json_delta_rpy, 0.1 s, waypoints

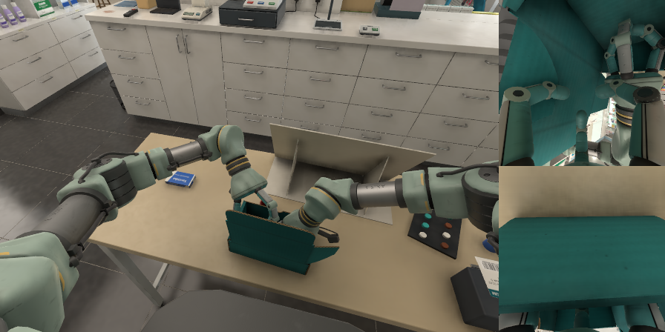R 454 -4 4, -4 29 -96, -82 54 19, 3, tips 0 -9 131, 8 5 132, -9 6 132. L 410 48 144, -60 -58 -55, 79 -31 -52, 43, tips 0 30 132, 24 -15 132, -26 -15 133. Base. Camera 102 19 669, 68 16 -71, 23 -97 0

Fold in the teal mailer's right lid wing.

{"right": {"position": {"x": -2.1, "y": -1.0, "z": -13.2}, "rotation": {"roll": 0.1, "pitch": 0.5, "yaw": 0.0}, "grip": 0.13, "thumb": {"thumb_x": 0.0, "thumb_y": -13.9, "thumb_z": 10.8}, "index": {"index_x": 11.8, "index_y": -1.8, "index_z": 4.9}, "middle": {"middle_x": -0.2, "middle_y": 0.3, "middle_z": 1.0}}, "left": {"position": {"x": -5.7, "y": -5.1, "z": -0.4}, "rotation": {"roll": -1.9, "pitch": 0.0, "yaw": -0.4}, "thumb": {"thumb_x": 0.0, "thumb_y": -0.1, "thumb_z": 0.0}, "index": {"index_x": 1.0, "index_y": -1.3, "index_z": 0.8}, "middle": {"middle_x": 0.0, "middle_y": 0.1, "middle_z": 0.1}}, "base": {"forward": 0.0, "left": 0.1, "turn_left": 0.0}}
